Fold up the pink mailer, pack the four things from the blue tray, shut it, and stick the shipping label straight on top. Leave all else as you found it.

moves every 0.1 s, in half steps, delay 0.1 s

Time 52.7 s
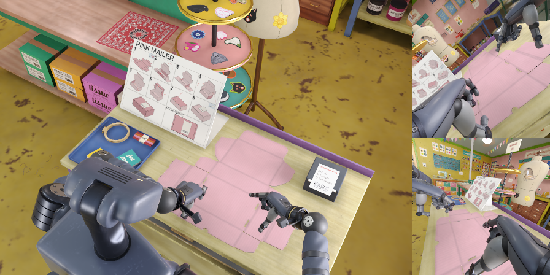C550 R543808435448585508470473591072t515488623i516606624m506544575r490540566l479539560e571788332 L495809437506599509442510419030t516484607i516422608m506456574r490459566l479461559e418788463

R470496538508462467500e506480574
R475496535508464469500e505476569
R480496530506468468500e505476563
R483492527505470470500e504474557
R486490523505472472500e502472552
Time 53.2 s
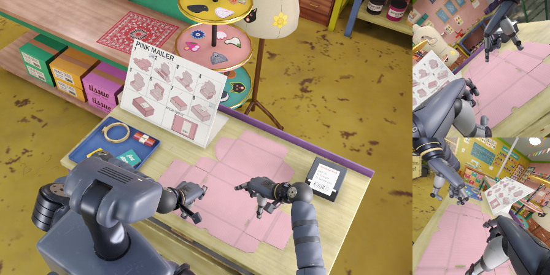C550 R538808443472596500438481576072t515488623i516606624m506544575r490540566l479539560e572783347 L495810437506599509442510419030t516484607i516422608m506456574r490459566l479461559e418788463

R491490520504474474500e501472546
R494492517503478478500e501474539
R496492516503482480500e500478533
R497492514502484482500e499480529
R498494510501486486500e499484522
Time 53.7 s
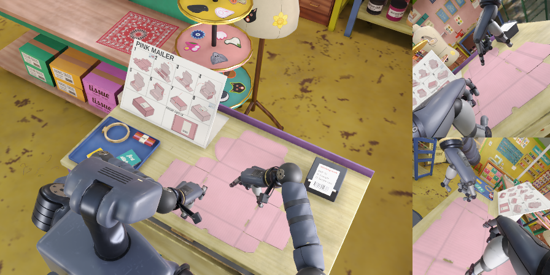C550 R537806448493600500420495560072t515488623i516606624m506544575r490540566l479539560e572776359 L495810437506599509442510419030t516484607i516422608m506456574r490459566l479461559e418788463

R499494506500490490500e498488516
R499496504
R500498502500498498500
hold
hold
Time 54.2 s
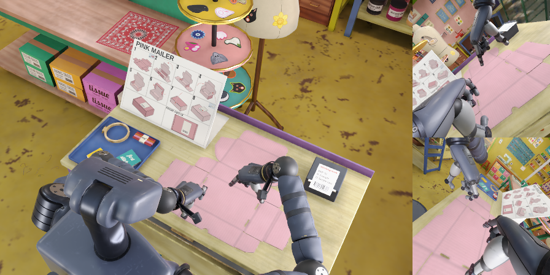C550 R537805449500600500416500554072t515488623i516606624m506544575r490540566l479539560e572774363 L495809437506599509442510419030t516484607i516422608m506456574r490459566l479461559e418788463

R500540502 L500518500
R501580502 L502534499
R501598502 L502540499
R501592502 L502540499
R500570500 L502540499e484508498
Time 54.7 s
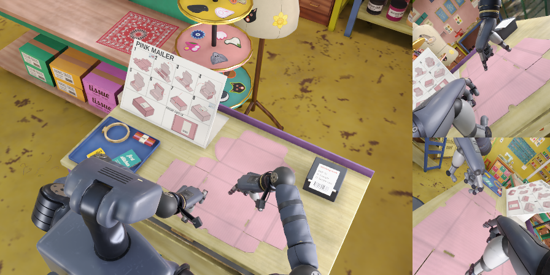C550 R537821450500600500416500554072t515488623i516606624m506544575r490540566l479539560e569779362 L495816437506599509442510419030t516484607i516422608m506456574r490459566l479461559e416791461

R499546498 L500538498
R500534500 L500538498500502500500
R500530500 L500536498
R500526498500498498500 L502524500
hold
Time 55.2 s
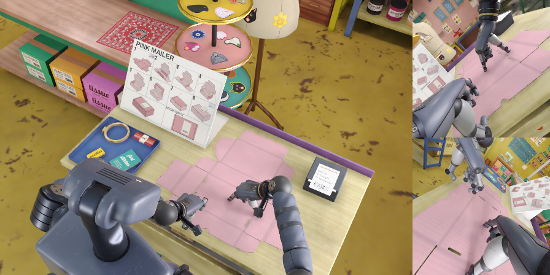C550 R537830450500600501416499554074t515486622i515605624m506544575r490540566l479539560e567784361 L495827436506599509442511420030t516484607i516422608m506456574r490459566l479461559e413794459

Rt500503501
hold
Rt499504501
Ri500501500
Rt499505502 L503500505
L504502507
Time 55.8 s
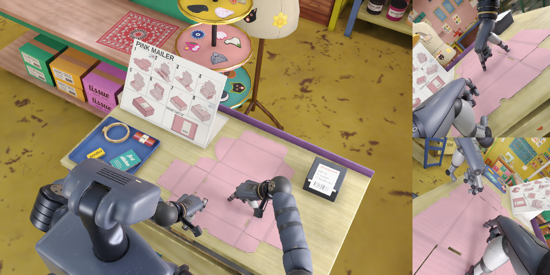C550 R537830450500600501416500554074t515486622i515605624m506544575r490540566l479539560e567784361 L495827436506599509442511420030t516484607i516422608m506456574r490459566l479461559e413794459

L504502507
Rt500506502
Rt499506502i501501500
hold
R502526499t499506502 L503508503
R502530499t499507502 L503520503
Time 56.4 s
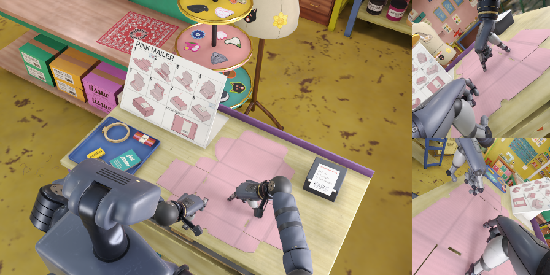C550 R537830450501600501416500554073t515486623i515606624m506544575r490540566l479539560e567784361 L496827437506599509442511420030t516484607i516422608m506456574r490459566l479461559e412794459

L503528503500498500500
L504530507
R502532500 L506526510
L508516516
Rt499508502 L510508517e500492506
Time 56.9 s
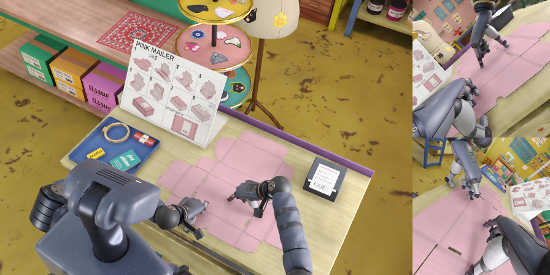C550 R537830450501600502416500554074t515486623i515606624m506544575r490540566l479539560e567784361 L497833438506599509442511419030t515484607i516422608m506456574r490459566l479461559e411795458

L510508519
L508506516
L507506514500500500500
Rt499509503 L505504512
L506498510t501498500
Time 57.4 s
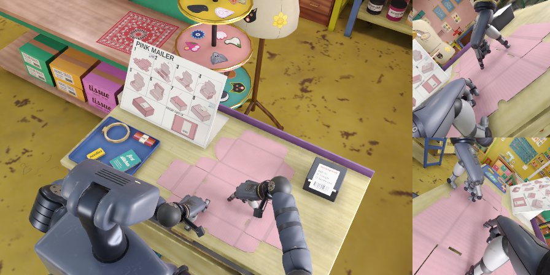C550 R537830450501600502416500554074t515486622i515606623m506544575r490540566l479539560e567784362 L497833439506599508442510419032t516486607i516422608m506456574r490459566l479461559e412794459

Rt499510503i501499501 L505492512498500501500
L508488510493500504500
Ri502499501 L509484513488500507500t500497499
Rt499510503 L511480515481500510500t500497498
L510480517476500515500t500499499
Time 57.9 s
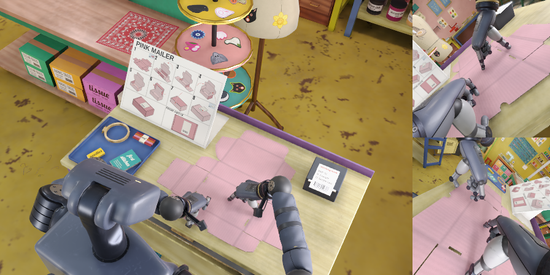C550 R537830450501600502416500554073t515487623i515606623m506544575r490540566l479539560e567784362 L498830441502600502442503419030t516484607i516422608m506456574r490459566l479461559e412793460

L512476519473500516500t500501500
Ri502498501 L516474527471500518500
L522474536468500519500t499501500e529470517
L522478534474500514500
Rt498510503 L514490520486500507500
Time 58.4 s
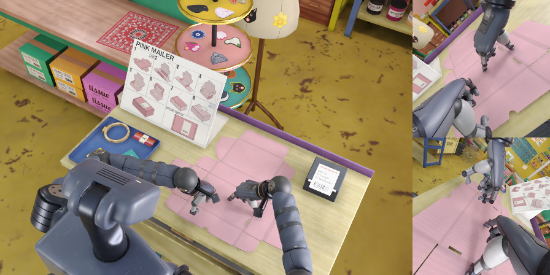C550 R537830450501600502416500554073t515487623i515607623m506544575r490540566l479539560e567784362 L501822446487596476444473422030t516484607i516422608m506456574r490459566l479461559e418787463

Ri502497501 L504500509
hold
hold
hold
Rt498511503
Ri502496502 L503506505
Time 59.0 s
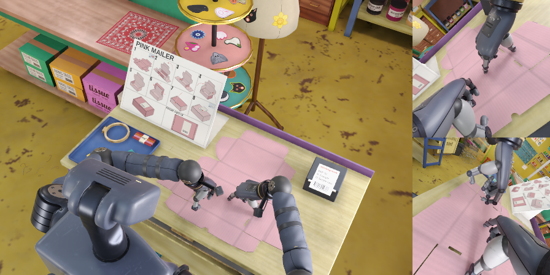C550 R537830450501600502416500554073t515487623i515607623m506544575r490540566l479539560e567784362 L502821447485595473444469423030t516484607i516422608m506456574r490459566l479461559e419786464

hold
hold
hold
R501536496i502496502 L496514491514500493500
R501540496 L487526476527502484500
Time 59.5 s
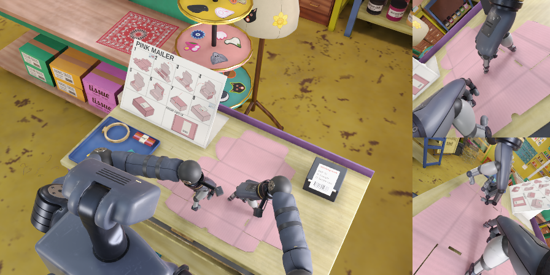C550 R537830450501600502416500554073t516487623i515606624m506544575r490540566l479539560e567784361 L501823446487596477444474422030t516484607i516421608m506456574r490459566l479461559e418786464

L483528469532502481500
R501542496 L485528469532500481500
Rt498512503i502495502 L487530470531500483500
L486530472529502484500
L495528486517502490500
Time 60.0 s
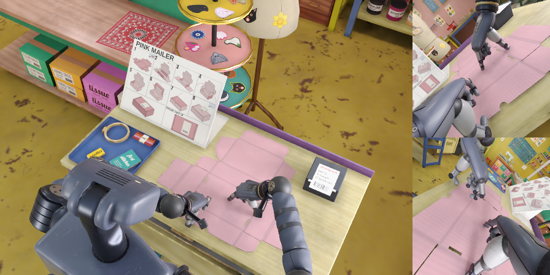C550 R537830450501600502416500555073t515487623i515606624m506544575r490540566l479539560e567784361 L497829438503600504441505419030t516484607i516421608m506456574r490459566l479461559e413792460

L505528505e492504498
Rt498513503 L510522517
L512512519
L512510519
Rt499514503 L510510519500500500500
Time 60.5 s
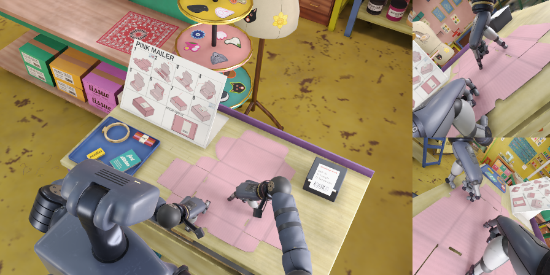C550 R537830450501600502416500555073t514486622i514606624m506544575r490540566l479539560e567784361 L498833438506599508441510420030t515484607i516421608m506456574r490459566l479461559e412794459

L508508516
Ri503495502 Lt501500500
R502542499495498503500t500515504 L507504514
L505498512
Rt500516504i504495502 L507492512495498503500t500498500
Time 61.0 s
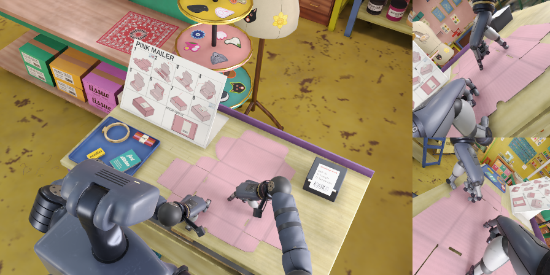C550 R537830450501600502416500555073t514486622i515606624m506544575r490540566l479539560e567784362 L498832439506599508441510420032t516486608i516421608m506456574r490459566l479461559e412794459

L509488515488500505500
L510484517483500510500
L512480519478500513500t500497498
Rt499516504 L517476525473500516500t499496498
Ri503494502 L521472532471500518500t499496497
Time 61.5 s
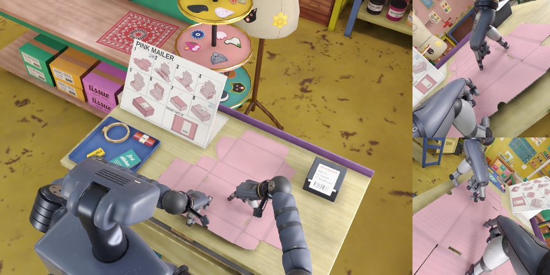C550 R537830450501600502416500555073t515487623i515606623m506544575r490540566l479539560e567784362 L498829441498600495440494420033t516487609i516421608m506456574r490459566l479461559e413791461

L527468540471498518500t500495497e530468520
L530470545471498518500
Rt500516504 L524482535481500512500t501495496
Ri506493503 L516496520491500504500t501495496
Ri506492503 Lt501495497
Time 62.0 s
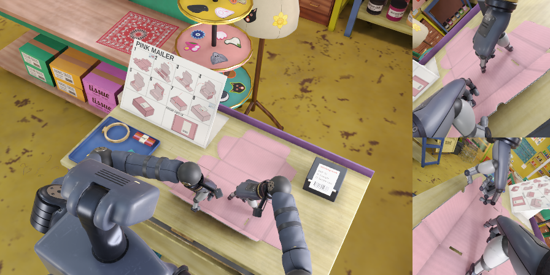C550 R537830451501600502417500555073t514488623i513607623m506544575r490540566l479539560e567784362 L502822446485595474443470424030t515484607i516421608m506456574r490459566l479461559e419785465

Rt501516504i506490503
hold
Ri506488504 Lt502498498
Ri506487504
Ri506485505 L503500505507498498500t502499498
Rt501516504i507485505 L491488496521498491500
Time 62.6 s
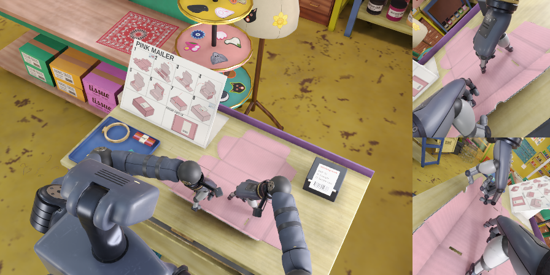C550 R537830451501600502417500555073t515487623i514606623m506544575r490540566l479539560e567784362 L502822446485595473443470424029t515483606i516421608m506456574r490459566l479461559e419785465

L480500481529500484500
L474534463530500481500t500502500
R500542490 L476558463530500481500t499503501
L490556483530500481500t499504501
L506538508524500485500e486514490
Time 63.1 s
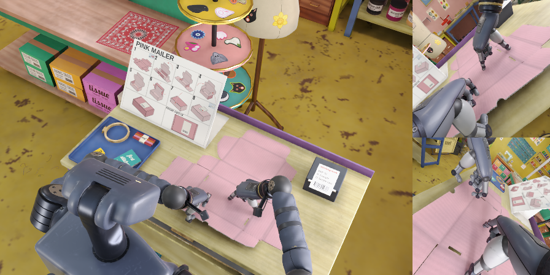C550 R537830451501600502417499555072t516487623i516605624m506544575r490540566l479539560e567784362 L497827440500600498441498420028t517482606i516421608m506456574r490459566l479461559e413790462

Rt500516503 L520516528e500496502
Rt499516503 L526492537502500499500e506486510
L524472535e509480515
L521462532
Rt499517504 L522462534
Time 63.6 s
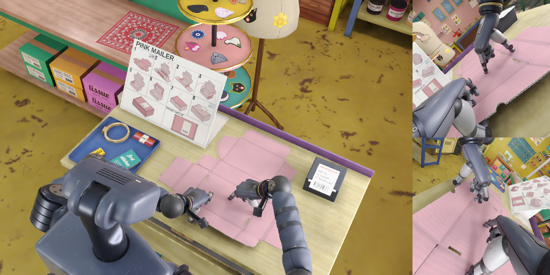C550 R537830451501600502417499555073t516486622i516605624m506544575r490540566l479539560e567784362 L501827446507599509441511420031t516485607i516421608m506456574r490459566l479461559e413789463

L523468539
Rt499518504i504486503 L529476542t499499500
L532486547t499498499
Rt499518504 L531496549
L532508547e509488506
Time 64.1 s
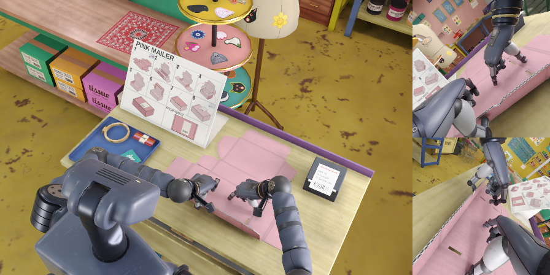C550 R537830451501600502417499555073t515487622i515605623m506544575r490540566l479539560e567784362 L506821454506599509441511420032t516486608i516421608m506456574r490459566l479461559e415785465

L530520545t499497498e509492504
Rt500519504i505486504 L522504534500508500500t499496498
L510470517500522500500
L500444508500532500500
Rt499519504 L494440507498536500500t499499499
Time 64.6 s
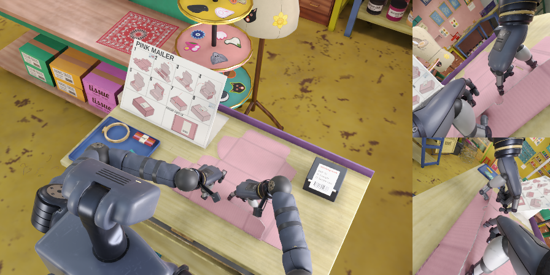C550 R537830451501600502417499555073t515487623i515606623m506544575r490540566l479539560e567784362 L511819462507599508435511425029t516483607i516421608m506456574r490459566l479461559e415781467

Rt499518504 L492454515498536501500t500501500
Rt499517504 L490474531500536502500t500502501
Rt499516504 L488490549500536500500
Rt499515504 L485502560498534500500e446466509
L484506564498534500500
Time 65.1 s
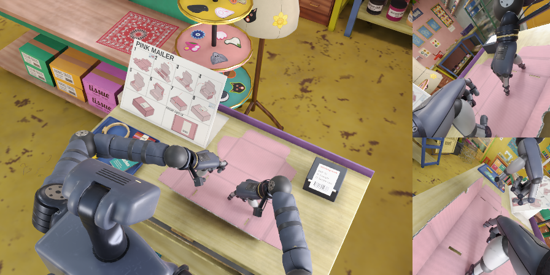C550 R537830451501600502417499555073t515487623i515606623m506544575r490540566l479539560e567784362 L508809468509599506414511451030t515484607i516421608m506456574r490459566l479461559e404772472

L484508564498536500500
L484510564500536500500
L484510566500534500500
L487512563500534500500
L489516559500536502500
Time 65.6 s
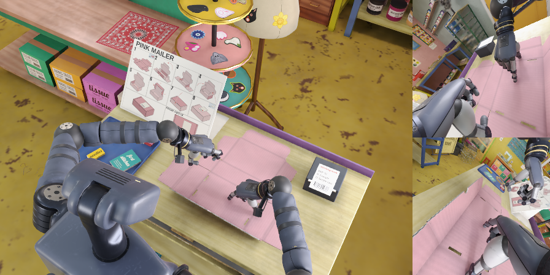C550 R537830451500600502417499555073t515487623i515605623m506544575r490540566l479539560e567784362 L503810484510599502402511481030t515484607i516421608m506456574r490459566l479461559e395765473

Rt498515504 L495526552500536500500
L502542544500536500500
L505556538500536500500
L510560535500536500500
L510564535500536500500
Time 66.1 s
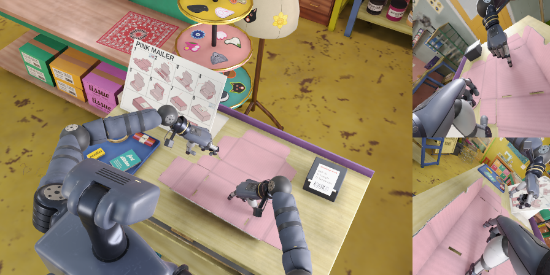C550 R537830451500600502417499555073t515487623i515605623m506544575r490540566l479539560e567784361 L501818497511599499402511513030t515484607i516421608m506456574r490459566l479461559e401768473

L510564535500536500500
L508550527500528500500
L505526514501514502500
Ri504486504
hold
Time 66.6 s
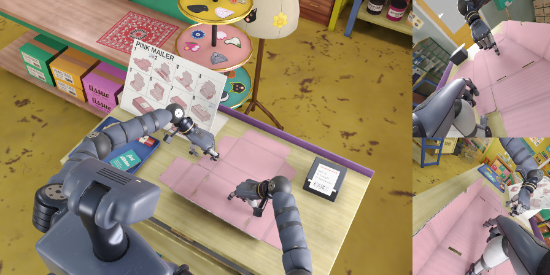C550 R537830451500600502417499556073t515487623i515605623m506544575r490540566l479539560e567784362 L502830503510599495408511539030t515484607i516421608m506456574r490459566l479461559e416774471

L503504505
hold
hold
Rt499515503
hold
hold
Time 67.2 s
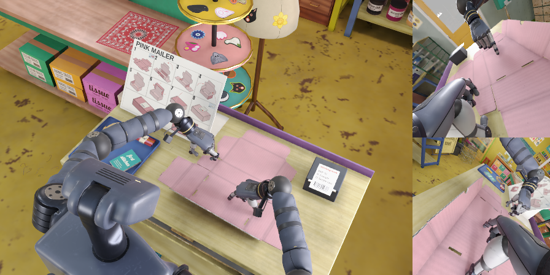C550 R537830451500600502417499555073t515486623i515605624m506544575r490540566l479539560e567784362 L502830503510599496408510539030t515484607i516421608m506456574r490459566l479461559e416774471

L505512503
L506524500
Rt499516504 L509524496
L514516495
L516512496
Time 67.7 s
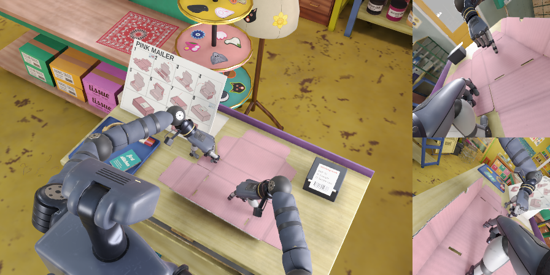C550 R537830451500600502417499555073t515486622i515605624m506544575r490540566l479539560e567784362 L503833502510599496408510539030t515484607i516421608m506456574r490459566l479461559e417775470

Rt500517504 L516510496t501501500
Ri505486504 L513510499
L511508499
L511506499
Rt500518504 L508500500t501499500
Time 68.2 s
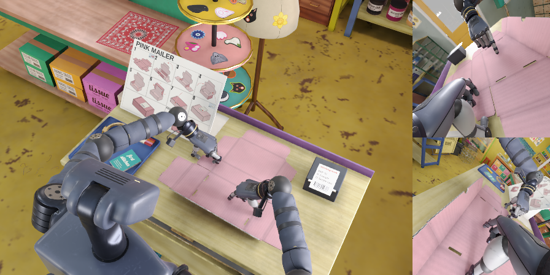C550 R537830451500600502417499555073t515486622i515605624m506544575r490540566l479539560e567784362 L504833501509600497408510539032t515486607i516421608m506456574r490459566l479461559e418775470

R502542490 L508494500500500502500
L511490499504500507500t502498499
Rt500517504 L513486497509500513500t502497499
R502542492 L516484496512500519500e512466511
Rt499516504 L521478491513500524500t501496498
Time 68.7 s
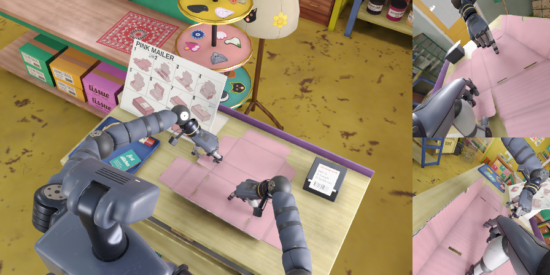C550 R537830451500600502417499555073t515486623i515605624m506544575r490540566l479539560e567784361 L505830501502600501408502539032t516486608i516421608m506456574r490459566l479461559e418773471

Rt499515504 L526476486516500527500
L536474480518500529500
R502542490 L545476476518500529500
L531478485509500515500t502496498
L499484504492500490500t501496498
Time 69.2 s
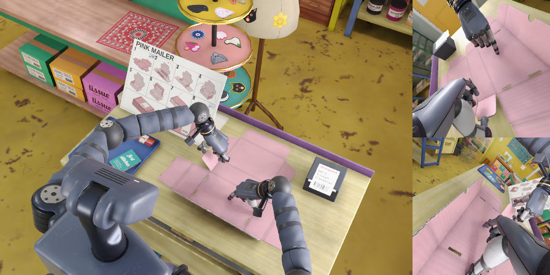C550 R537830451500600502417499555073t515486622i515604624m506544575r490540566l479539560e567784361 L510821498479596517411474537031t516485607i516421608m506456574r490459566l479461559e427762473

L467508527482500475500t501497498
L449540539479498470500t500501500
L461560532479498468500t499503501
L488558516481500468500
L513540499485500478500
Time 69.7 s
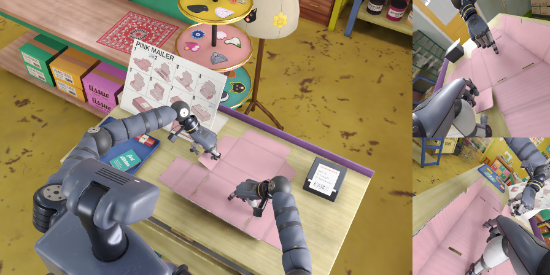C550 R537830451500600502417499555072t515487623i516605624m506544575r490540566l479539560e567784361 L502828503503600501408502539029t516483607i516421608m506456574r490459566l479461559e417769472

L530518487
L537492482e514492501
Re497506497 L533472483e509480506
L528464486500500500500
L530466487
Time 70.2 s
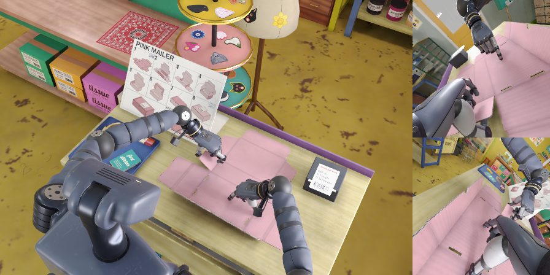C550 R537830451500600502417499555072t515487623i516605624m506544575r490540566l479539560e567784362 L509827498510599496408511539030t516484607i516421608m506456574r490459566l479461559e418772471

L534472486
L537478482
L540488479
L543498478
Rt500514503i504487503 L545508478
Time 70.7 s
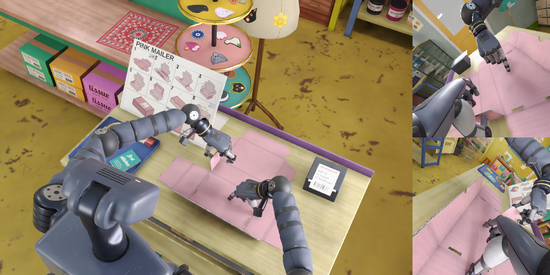C550 R537830451500600502417499555072t515487623i516605624m506544575r490540566l479539560e567784362 L518820492510599496408511538031t516485607i516421608m506456574r490459566l479461559e422770471

L542518480
L537528482
L532538485
L525544490
L518548494e519514488
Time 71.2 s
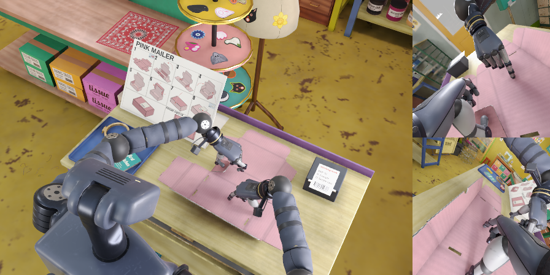C550 R537830451500600502417499555073t515486622i515605624m506544575r490540566l479539560e567784362 L527826487510599496408511539031t516485607i516421608m506456574r490459566l479461559e431772468

Rt500515504 L508518500e504500499
Rt500516504 L499472506
L488442507
Ri503486504 L479434503
L468442494
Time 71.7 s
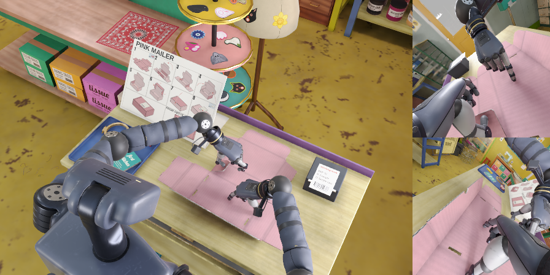C550 R537830451500600502417499555073t515487623i516605624m506544575r490540566l479539560e567784362 L526821486510599496408511539030t516484607i516421608m506456574r490459566l479461559e430771469

Rt500516504 L460450488
Rt500517504 L466468489
Rt500516504 L486488497
L501502502
hold
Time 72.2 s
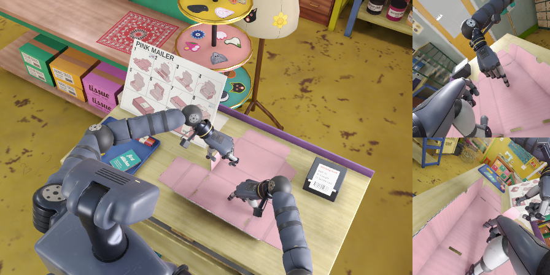C550 R537830451500600502416499555072t515487623i515605624m506544575r490540566l479539560e567784362 L518811483510599496408511539030t516484607i516421608m506456574r490459566l479461559e419767473

Rt500515503
hold
R502542492
hold
Rt500514503
Rt500513503 L505504505
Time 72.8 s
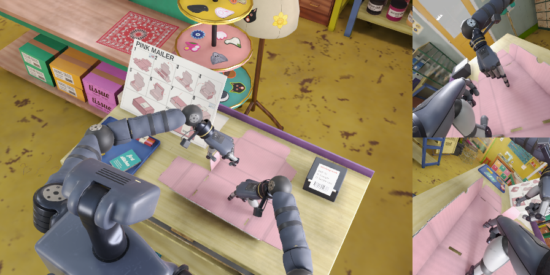C550 R537830451500600502416499555073t515486622i515605624m506544575r490540566l479539560e567784362 L519811483510599496408511539030t516484607i516421608m506456574r490459566l479461559e419767473

Ri504487503
Rt500512503
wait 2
L500504502t500501501i500499501
L474500496501502504500t499506509i499491513e471488507
L447494491502504507500t500512516i499486518
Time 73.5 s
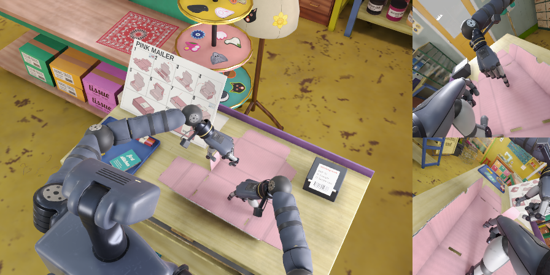C550 R537830451500600502416499555073t515486622i515604624m506544575r490540566l479539560e567784362 L518811483510599496408511539031t516485608i516421609m506456574r490459566l479461559e418767473

Ri504487504 L435490488502504507500t499523515i500482514
Rt500512503 L434492486502504509500t498521507i501483503
L434492484502504509500t501515500
L434490486502504509500t500506498i500495498
L435490486502504509500
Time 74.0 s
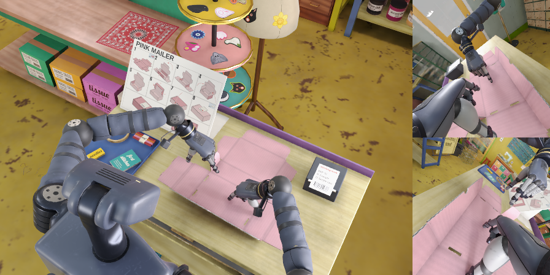C550 R537830451500600502416499555073t515486622i515604624m506544575r490540566l479539560e567784362 L499808478503600500409503542069t515511623i516397625m506456574r490459566l479461559e402763474

Rt500511503 L435490486504504509500t500501500
L435492486502504509500e444480492
L435492486502504509500e445478490
L435490486502504509500e447480489
L436494482504504509500e446480486
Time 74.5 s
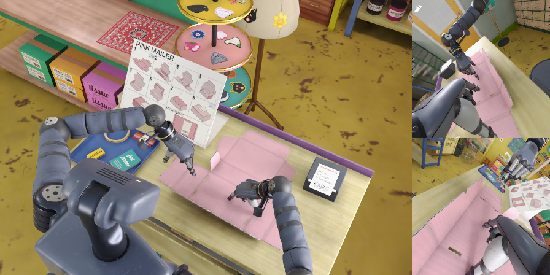C550 R537830451500600502416499555073t515485622i515604624m506544575r490540566l479539560e567784362 L479805473496600503411495545070t515512623i515399625m506456574r490459566l479461559e386758473

Rt500511503 L440514467511502505500e435488478
L442538451518500500500
L445552441523498498500
Rt499510502 L452554445523498498500
L475564475515500498500
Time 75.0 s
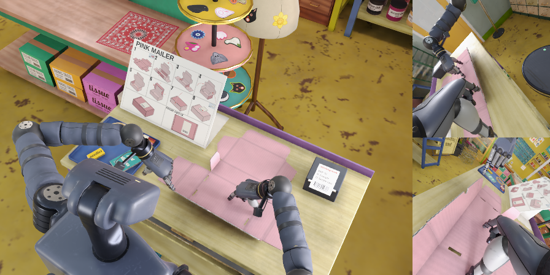C550 R537830451500600502416499555073t515485622i515604624m506544575r490540566l479539560e567784362 L462812461495598519411487544070t515512623i515399625m506456574r490459566l479461559e368756466

L502568509509500498500
Rt500509502i505487503 L517540531
L522504543
L527484548
L532482547
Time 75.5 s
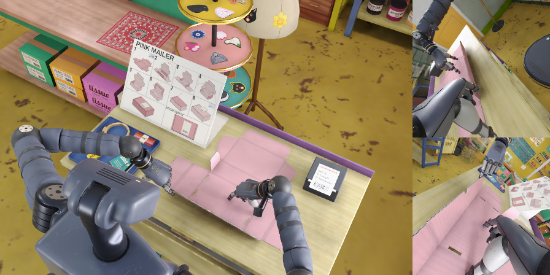C550 R537830451500600502417499555073t515486622i516605624m506544575r490540566l479539560e567784362 L463820465496597525411485543070t515512623i515399625m506456574r490459566l479461559e366759464

Rt500508502 L541486543i500495498
Ri504486504 L551488535500500500500i500494498
L556490522i499493497
L556494508i498493497e549502520
Rt500508501 L552494488
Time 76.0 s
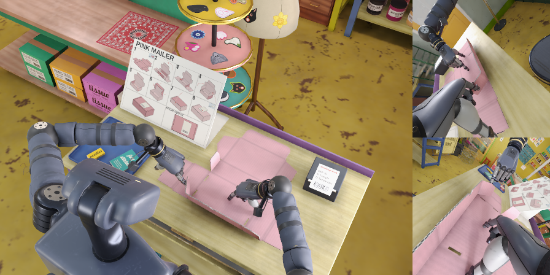C550 R537830451500600502416499555073t515486622i516604624m506544575r490540566l479539560e567784362 L474816473496597525411485543071t515512623i516396624m506456574r490459566l479461559e377760469

Rt499508501 L548496471i499494497
L538500456
Rt499507501 L526506447
Ri503487503 L513512448i500493497
L505516454
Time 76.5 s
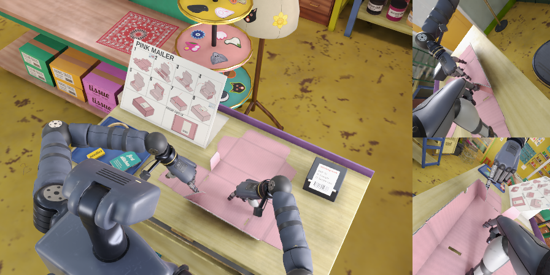C550 R537830451500600502416499555074t515486622i516605624m506544575r490540566l479539560e567784362 L484816461496597525411485543071t515512623i515396624m506456574r490459566l479461559e388763472

L499516469i500493497
Rt499508502 L499508487
L507480520
L517450548i501495498
L522436543490504500500i501497499
